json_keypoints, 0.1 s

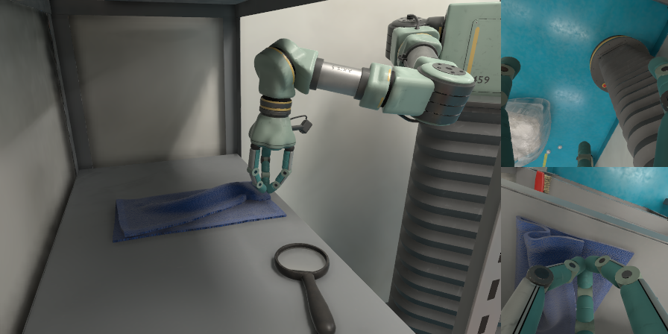R 483 -419 996, 0 -10 -99, 84 54 -6, 0, tips 0 -7 147, 7 5 148, -7 5 148. L 418 142 1151, 0 0 -100, 0 -100 0, 142, tips 0 82 147, 71 -41 147, -71 -41 147. Camera 1093 -154 1275, -84 -42 -34, -44 90 0
{"right": {"points": [483.4, -406.4, 1114.9, 474.4, -423.9, 996.1, 491.3, -413.2, 995.0], "thumb": [0.0, -6.6, 147.5], "index": [7.0, 4.7, 148.4], "middle": [-6.9, 4.7, 148.2]}, "left": {"points": [418.3, 142.6, 1271.2, 418.2, 61.4, 1151.3, 417.7, 223.5, 1151.2], "thumb": [0.0, 82.0, 146.6], "index": [71.1, -41.0, 146.5], "middle": [-71.1, -41.0, 146.5]}}

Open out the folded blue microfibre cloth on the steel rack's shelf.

{"right": {"points": [484.6, -413.3, 1113.9, 463.6, -438.8, 995.8, 501.9, -406.9, 992.7], "thumb": [0.0, -27.6, 148.5], "index": [22.0, 12.7, 147.3], "middle": [-21.9, 12.7, 147.2]}, "left": {"points": [418.3, 142.7, 1271.2, 418.3, 61.5, 1151.3, 417.8, 223.6, 1151.1]}}
